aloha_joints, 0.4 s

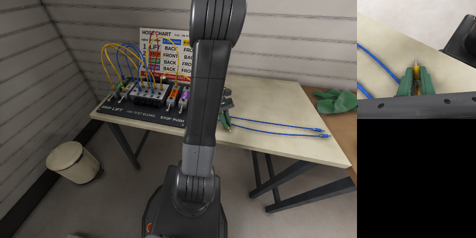R joints -7 32 104 -24 89 -21, 347 -117 17, -60 -47 -64, -62 79 0, 13. Torso joints 287. Base. Head 13 48. Camera -92 18 506, 65 15 -74, 23 -97 0
[-0.116, 0.559, 1.820, -0.412, 1.560, -0.366, 0.12, 0.287, 0.000, 0.000, 0.000, 0.228, 0.839]

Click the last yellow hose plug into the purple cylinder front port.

[-0.138, 0.459, 1.779, -0.370, 1.604, -0.314, 0.00, 0.287, 0.000, 0.000, 0.000, 0.228, 0.839]
